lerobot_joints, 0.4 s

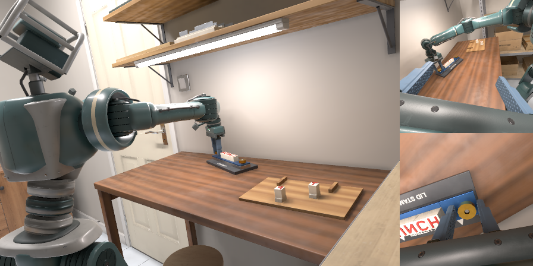R joints 84 43 -87 56 -93 86 -111, 585 -381 949, 0 0 -100, 83 56 0, 37. L joints 54 32 -21 93 -55 89 -73, 445 104 1212, -23 -95 -20, -85 29 -43, 110. Torso joints 429. Base. Camera -672 -671 1266, 95 27 -17, 25 -96 -15
{"right_j1.pos": 83.7, "right_j2.pos": 43.0, "right_j3.pos": -87.2, "right_j4.pos": 55.7, "right_j5.pos": -93.2, "right_j6.pos": 86.2, "right_j7.pos": -111.5, "right_grip.pos": 34, "left_j1.pos": 54.0, "left_j2.pos": 32.4, "left_j3.pos": -20.8, "left_j4.pos": 92.6, "left_j5.pos": -55.4, "left_j6.pos": 88.5, "left_j7.pos": -72.9, "left_grip.pos": 100, "t1.pos": 428.8, "forward.pos": 0.0, "left.pos": 0.0, "turn_left.pos": 0.0}

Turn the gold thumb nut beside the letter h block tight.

{"right_j1.pos": 83.7, "right_j2.pos": 43.2, "right_j3.pos": -87.2, "right_j4.pos": 55.9, "right_j5.pos": -93.2, "right_j6.pos": 86.1, "right_j7.pos": -155.5, "right_grip.pos": 23, "left_j1.pos": 54.0, "left_j2.pos": 32.4, "left_j3.pos": -20.8, "left_j4.pos": 92.6, "left_j5.pos": -55.4, "left_j6.pos": 88.5, "left_j7.pos": -72.9, "left_grip.pos": 100, "t1.pos": 428.8, "forward.pos": -0.2, "left.pos": -0.1, "turn_left.pos": 0.0}
